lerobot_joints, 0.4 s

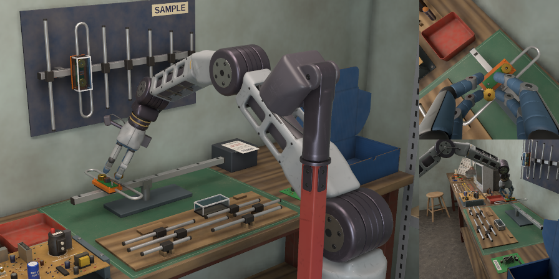R joints 1 48 67 29 49 23, 1086 78 147, 31 36 -88, 77 -64 1, 16, tips 18 -16 146, 18 16 146, -18 17 147, -18 -18 147. Torso joints 318. Base. Camera -452 968 806, 74 -60 -31, -63 -78 0
{"j1.pos": 0.9, "j2.pos": 48.0, "j3.pos": 67.4, "j4.pos": 28.6, "j5.pos": 49.3, "j6.pos": 22.9, "grip.pos": 12, "thumb_x.pos": 18.4, "thumb_y.pos": -15.9, "thumb_z.pos": 146.5, "index_x.pos": 18.4, "index_y.pos": 15.7, "index_z.pos": 146.4, "middle_x.pos": -18.4, "middle_y.pos": 17.4, "middle_z.pos": 146.9, "ring_x.pos": -18.4, "ring_y.pos": -17.5, "ring_z.pos": 147.0, "t1.pos": 318.4, "forward.pos": 0.0, "left.pos": 0.0, "turn_left.pos": 0.0}

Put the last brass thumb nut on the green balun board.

{"j1.pos": 0.4, "j2.pos": 50.1, "j3.pos": 65.8, "j4.pos": 32.0, "j5.pos": 48.4, "j6.pos": 21.4, "grip.pos": 13, "thumb_x.pos": 18.4, "thumb_y.pos": -16.4, "thumb_z.pos": 146.7, "index_x.pos": 18.4, "index_y.pos": 16.0, "index_z.pos": 146.5, "middle_x.pos": -18.4, "middle_y.pos": 0.4, "middle_z.pos": 139.9, "ring_x.pos": -18.4, "ring_y.pos": -0.5, "ring_z.pos": 140.0, "t1.pos": 318.4, "forward.pos": 0.0, "left.pos": 0.0, "turn_left.pos": 0.0}
